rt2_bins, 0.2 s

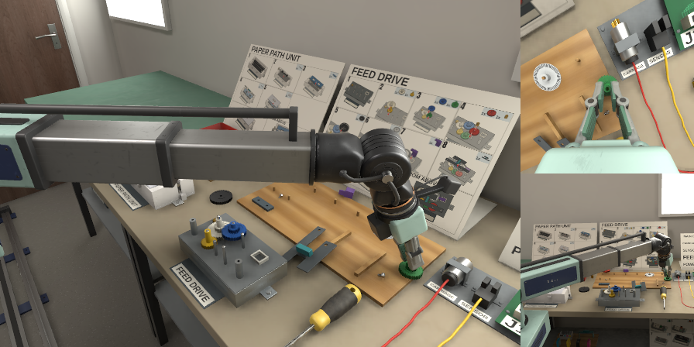R 711 -624 46, 34 -16 -93, -42 -91 0, 11. Base. Camera 203 -847 512, 54 68 -50, 77 -63 -4

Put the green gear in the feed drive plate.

0 127 129 147 128 128 128 237 128 128 128
